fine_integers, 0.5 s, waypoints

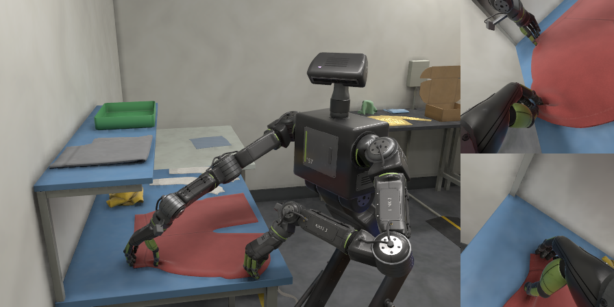R 693 -148 836, -1 0 -100, 81 -59 -1, 62, tips 15 8 124, 21 86 125, 4 84 124, -13 87 122, -28 89 109. L 407 83 836, 0 0 -100, -93 36 -1, 0, tips 14 -58 116, 26 -59 125, 3 -54 123, -12 -53 122, -28 -55 109. Base. Camera 1010 967 1574, -48 -82 -31, -86 51 -1
69316,-14811,83590,-27962,-14295,177,6249,1481,756,12439,2071,8617,12507,386,8394,12449,-1262,8689,12177,-2775,8935,10919,40658,8323,83583,-17750,25910,-103,0,1392,-5816,11642,2627,-5904,12531,324,-5441,12311,-1217,-5331,12166,-2802,-5514,10940,0,0,0

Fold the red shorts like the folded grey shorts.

69386,-14793,83189,-27338,-13984,714,6384,1555,1032,12438,2073,8266,12505,362,8753,12523,-1262,8101,12176,-2770,8220,10924,40655,8325,83443,-17752,25920,-57,0,2032,-7763,10252,1926,-3559,11442,446,-4723,11957,-1218,-5323,12167,-2795,-5509,10941,-2,2,1
